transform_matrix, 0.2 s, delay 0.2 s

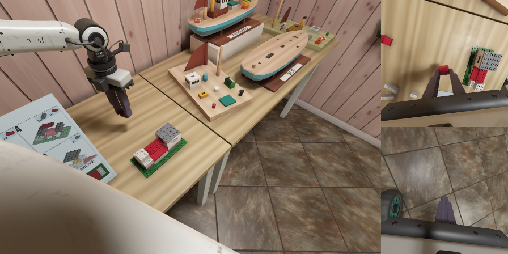R 73 -423 333, 19 -27 -94, -5 -96 26, 0. L 426 425 847, -2 -1 -100, 2 -100 1, 30. Base. Head 25 52. Camera 138 32 1305, 56 26 -79, 42 -91 0
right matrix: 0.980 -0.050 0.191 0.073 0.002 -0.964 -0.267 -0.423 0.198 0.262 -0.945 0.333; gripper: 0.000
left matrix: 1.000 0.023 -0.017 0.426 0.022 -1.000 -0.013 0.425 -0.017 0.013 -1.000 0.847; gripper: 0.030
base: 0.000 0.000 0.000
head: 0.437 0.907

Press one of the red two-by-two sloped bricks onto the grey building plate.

right matrix: 0.980 -0.050 0.191 0.073 0.002 -0.964 -0.266 -0.423 0.198 0.262 -0.945 0.333
left matrix: 0.947 0.322 -0.017 0.426 0.321 -0.946 -0.039 0.379 -0.028 0.031 -0.999 0.852; gripper: 0.000
